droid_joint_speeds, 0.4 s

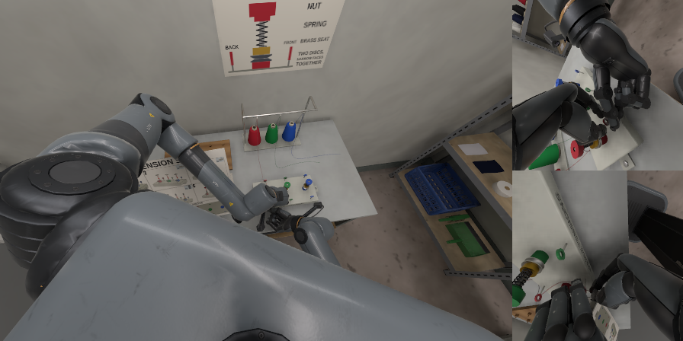R joints -19 24 -46 115 41 -52 147, 304 51 56, 30 94 -14, -31 -4 -95, 0, tips 16 40 124, 24 49 124, 6 44 69, -13 41 62. L joints 55 45 -115 121 0 -63 59, 343 50 65, 20 38 -91, -52 82 23, 3, tips 17 -32 123, 25 -60 125, 6 -44 75, -13 -40 66. Torso joints 856. Base. Head 22 62. Camera 111 25 741, 44 17 -88, 37 -93 0

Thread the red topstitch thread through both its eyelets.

[-0.19, 0.14, 0.00, 0.15, -0.01, 0.06, -0.06, 1.00, 0.000, 0.000, 0.000, 0.000, 0.000, 0.000, 0.000, 0.000, 0.000, 0.000, 0.000, 0.000, 0.10, 0.01, 0.03, 0.18, 0.11, -0.14, -0.02, 0.96, 0.000, 0.000, 0.000, 0.000, 0.000, 0.000, 0.000, 0.000, 0.000, 0.000, 0.000, 0.000, -0.002, 0.000, 0.000, 0.000, 0.00, 0.00]
